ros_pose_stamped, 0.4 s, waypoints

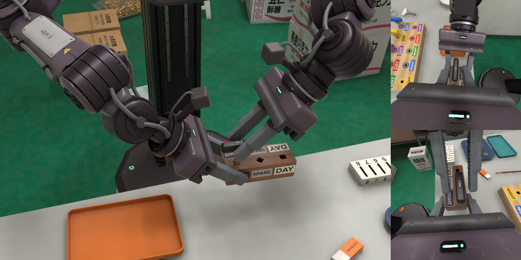R 627 -114 105, 12 78 -61, 99 -15 0, 50. L 637 -112 164, -10 -66 -74, -99 15 0, 30. Camera 1106 -354 633, -72 26 -64, 34 94 0
right_pose: {position: {x: 0.6267, y: -0.1142, z: 0.1054}, orientation: {x: -0.680, y: -0.587, z: -0.333, w: 0.287}}
right_gripper: {position: 0.0497}
left_pose: {position: {x: 0.6366, y: -0.1122, z: 0.1637}, orientation: {x: 0.610, y: -0.706, z: 0.235, w: 0.272}}
left_gripper: {position: 0.0300}

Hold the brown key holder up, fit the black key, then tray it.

right_pose: {position: {x: 0.6268, y: -0.1147, z: 0.1051}, orientation: {x: -0.678, y: -0.589, z: -0.332, w: 0.289}}
right_gripper: {position: 0.0330}
left_pose: {position: {x: 0.6363, y: -0.1183, z: 0.1562}, orientation: {x: 0.614, y: -0.704, z: 0.236, w: 0.269}}
left_gripper: {position: 0.0000}
